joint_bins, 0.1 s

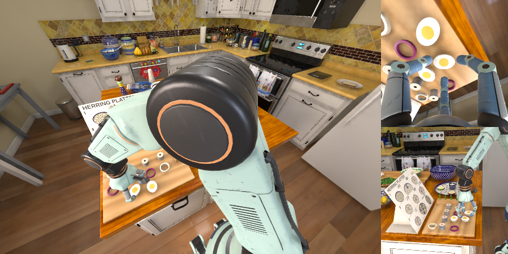R joints -40 19 109 -7 47 -65, 338 288 67, 0 -1 -100, -34 94 0, 56, tips 0 -36 147, 31 18 147, -31 18 147. Torso joints 276. Base. Camera 45 171 616, 64 -33 -70, -47 -89 0

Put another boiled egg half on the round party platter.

128 130 129 127 124 129 94 128 130 128 126 127 128 130 127 128 128 128 128 128
